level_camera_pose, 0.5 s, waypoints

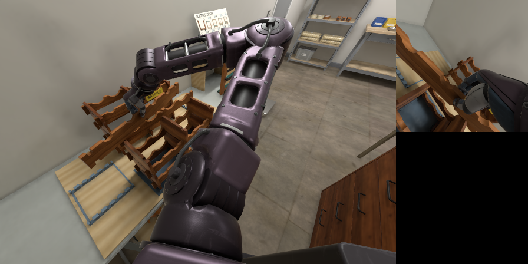R -205 321 389, 3 100 6, -91 0 42, 7, tips 14 29 104, 20 49 105, 7 48 105, -8 35 47, -19 35 43. Base. Head -80 47. Camera 1528, 0 73 68, 100 0 0
R449580347503600506409500542007t500500500i500500500m500500500r500500500l500500500 B500500500 E500500

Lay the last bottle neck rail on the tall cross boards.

R449580347503600506409500542000t501521492i497490496m498489494 B500501381
